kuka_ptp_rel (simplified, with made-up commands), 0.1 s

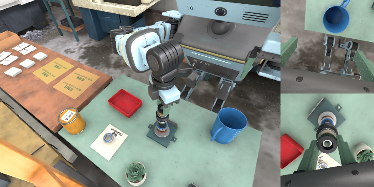R joints 143 15 -79 83 -78 105 -78, 547 -39 195, 0 0 -100, 51 86 0, 35. L joints 159 44 -70 114 129 -115 82, 384 200 306, 0 0 -100, 0 -100 0, 110. Torso joints 194. Base. Camera 823 114 625, -49 -45 -74, -59 80 -9

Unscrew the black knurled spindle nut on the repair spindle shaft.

R: PTP_REL {A1 -0.60, A2 -0.10, A3 0.84, A4 -0.09, A5 -0.51, A6 0.59, A7 -12.41}
R: GRIP(0.0)
